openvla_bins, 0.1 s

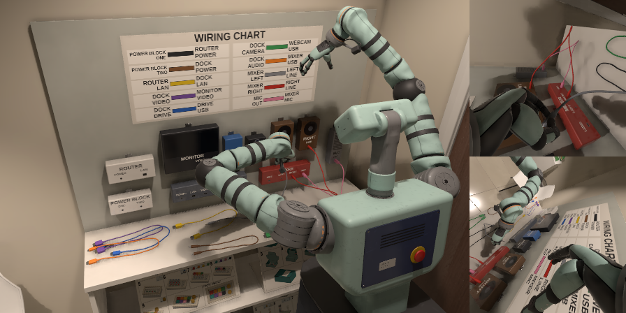R 290 -306 1217, 12 49 86, -98 19 2, 81, tips 13 -10 103, 18 89 104, 3 90 105. L 182 24 1381, -34 43 84, -85 25 -47, 0, tips 17 -31 90, 16 -46 91, 6 -38 53. Base. Camera 921, 1 -88 -48

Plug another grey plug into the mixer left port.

128 128 128 128 128 128 255 128 128 128 128 128 128 128 128 128 134 137 140 116 134 122 0 128 128 128 128 128 128 128 128 128 128 128 128
